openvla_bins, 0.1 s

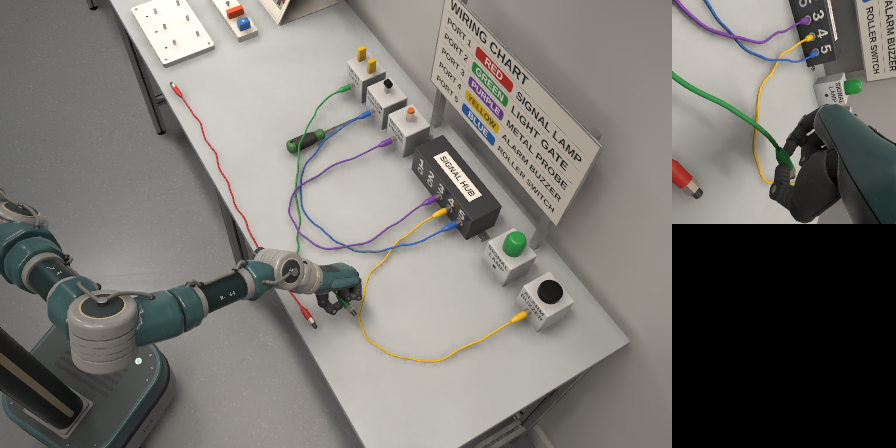R 21 166 1335, 29 77 57, 72 -57 39, 2, tips 18 35 106, 18 59 108, 6 45 63, -10 43 56, -22 42 51. Base. Camera 1300, 0 -52 -86

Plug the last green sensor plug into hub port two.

126 121 130 132 117 120 0 127 125 130 127 131 130 128 129 128 128 128 128 128 128 128 128 128 128
